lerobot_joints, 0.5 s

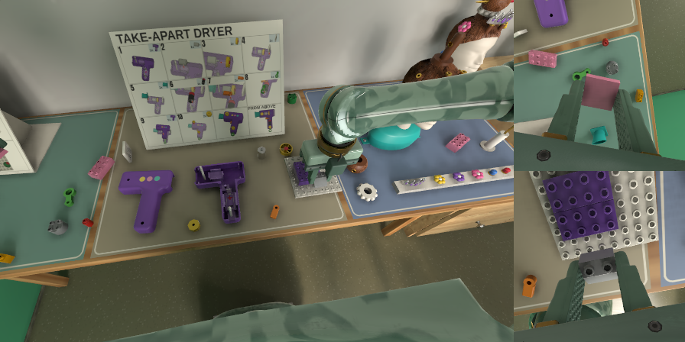R joints 95 47 -108 118 102 -87 97, 416 -202 74, -1 -1 -100, 2 -100 1, 31. L joints 115 73 -92 115 142 -124 -32, 423 360 277, 0 0 -100, -89 46 0, 31. Torso joints 284. Base. Head -9 57. Camera 157 -10 545, 53 -8 -84, -15 -99 0
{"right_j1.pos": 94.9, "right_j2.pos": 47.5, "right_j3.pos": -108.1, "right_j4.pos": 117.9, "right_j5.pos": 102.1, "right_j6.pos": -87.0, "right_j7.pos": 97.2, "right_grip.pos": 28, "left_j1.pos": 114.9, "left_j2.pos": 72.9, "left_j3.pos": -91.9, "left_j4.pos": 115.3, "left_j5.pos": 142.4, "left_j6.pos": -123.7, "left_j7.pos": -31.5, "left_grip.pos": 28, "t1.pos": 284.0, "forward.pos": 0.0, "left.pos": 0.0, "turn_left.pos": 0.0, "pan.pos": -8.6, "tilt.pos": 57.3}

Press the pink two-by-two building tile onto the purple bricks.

{"right_j1.pos": 93.2, "right_j2.pos": 47.3, "right_j3.pos": -108.2, "right_j4.pos": 117.1, "right_j5.pos": 99.9, "right_j6.pos": -85.6, "right_j7.pos": 97.1, "right_grip.pos": 0, "left_j1.pos": 124.4, "left_j2.pos": 55.3, "left_j3.pos": -92.5, "left_j4.pos": 111.3, "left_j5.pos": 154.5, "left_j6.pos": -126.5, "left_j7.pos": -15.3, "left_grip.pos": 19, "t1.pos": 284.1, "forward.pos": -0.1, "left.pos": 0.1, "turn_left.pos": 0.0, "pan.pos": -8.6, "tilt.pos": 57.3}
